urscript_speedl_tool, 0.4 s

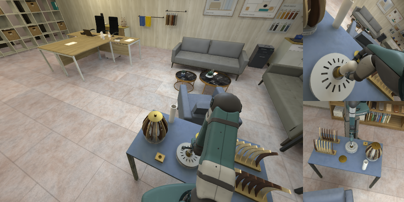R 308 871 434, 0 100 0, 38 0 92, 25, tips 15 19 124, 15 74 126, 6 44 69. Base. Camera 1820, 0 66 75, 100 0 0

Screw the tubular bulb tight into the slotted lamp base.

speedl(in_tool([0.000, 0.000, 0.000, 0.00, 0.00, 0.00]), a=5)
rq_move(229)
set_thumb([-0.039, 0.030, 0.001])
set_index([0.038, -0.029, -0.001])
set_middle([0.000, 0.000, 0.000])
set_base([0.000, 0.000, 0.000])
